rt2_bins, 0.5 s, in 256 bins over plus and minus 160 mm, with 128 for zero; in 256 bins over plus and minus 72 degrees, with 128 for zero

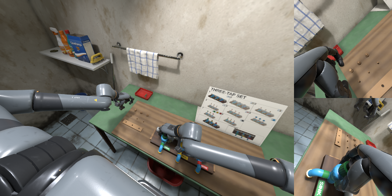R 411 71 106, 0 0 -100, 28 96 0, 37, tips 16 20 123, 26 74 125, 6 72 124, -14 43 56. L 456 387 182, 1 0 -100, -99 16 -1, 22, tips 17 -19 107, 26 -73 109, 6 -44 74, -13 -40 66. Base. Camera 123 39 703, 63 35 -70, 48 -88 0

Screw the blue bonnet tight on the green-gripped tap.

0 127 127 127 129 128 26 198 128 130 127 128 128 128 128 128 128 128 128 128 128 128 128 128 128 128 196 128 128 128 128 128 128 128 128 128 128 128 128 128 128 128
